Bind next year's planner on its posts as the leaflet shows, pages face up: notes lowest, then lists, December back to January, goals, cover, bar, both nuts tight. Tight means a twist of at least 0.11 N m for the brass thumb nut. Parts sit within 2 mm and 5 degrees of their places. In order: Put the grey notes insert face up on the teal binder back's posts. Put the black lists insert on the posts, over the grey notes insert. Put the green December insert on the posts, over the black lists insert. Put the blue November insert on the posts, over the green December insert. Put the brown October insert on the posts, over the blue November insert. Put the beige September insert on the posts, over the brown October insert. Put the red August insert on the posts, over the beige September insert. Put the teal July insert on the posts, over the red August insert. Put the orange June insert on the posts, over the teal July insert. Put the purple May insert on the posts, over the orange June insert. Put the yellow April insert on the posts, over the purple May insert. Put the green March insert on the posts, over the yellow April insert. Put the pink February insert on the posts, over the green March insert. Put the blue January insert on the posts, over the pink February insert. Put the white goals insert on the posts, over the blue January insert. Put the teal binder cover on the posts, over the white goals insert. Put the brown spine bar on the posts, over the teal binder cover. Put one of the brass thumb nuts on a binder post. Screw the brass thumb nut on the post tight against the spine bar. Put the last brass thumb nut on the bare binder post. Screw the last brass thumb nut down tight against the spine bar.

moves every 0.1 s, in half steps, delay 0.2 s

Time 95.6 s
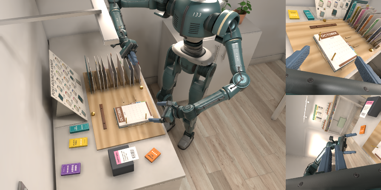C546 R497716519538523410441580495009e466684641 L525765473420546540541492591110e633715481

R432546584506488531500
R430546583507488533500
R431546586507488533500
R429544585506490531500
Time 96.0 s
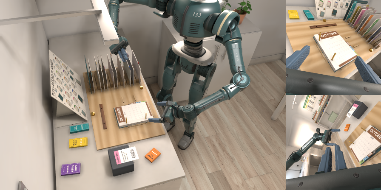C546 R482725537539535415424565492009e470681654 L525765473420546540541492591110e633715481

R429546585506490531500
R429544585508488532500
R429544585508488532500
R429544585506488531500
